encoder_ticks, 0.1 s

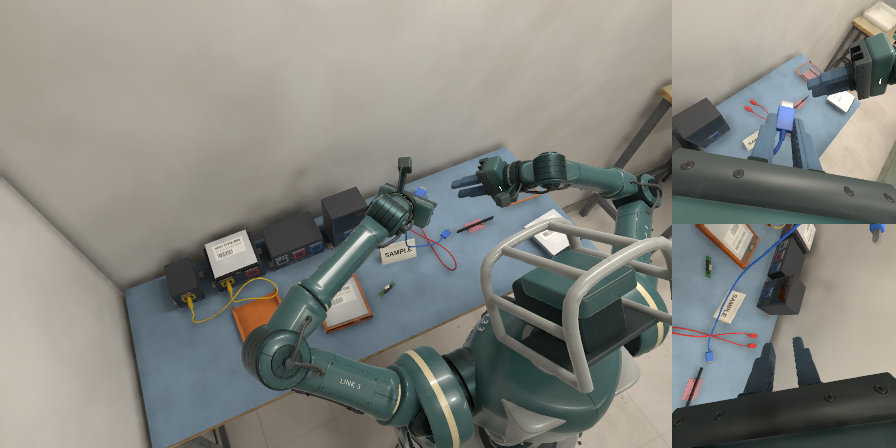R joints 86 51 -54 127 -98 74 -59, 440 -91 345, 54 54 -64, 45 45 77, 23. L joints -29 134 63 119 -57 41 14, 414 49 419, 46 -62 -64, -80 -59 1, 19. Torso joints 415. Base. Camera -62 410 1196, 52 -19 -83, -39 -92 -4
3021,2629,1429,3488,928,2890,1380,23,1716,3576,2766,3397,1405,2512,2211,19,415,0,0,2048

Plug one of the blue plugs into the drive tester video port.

3021,2629,1429,3488,928,2891,1380,23,1749,3562,2778,3432,1427,2521,2230,0,415,0,0,2048
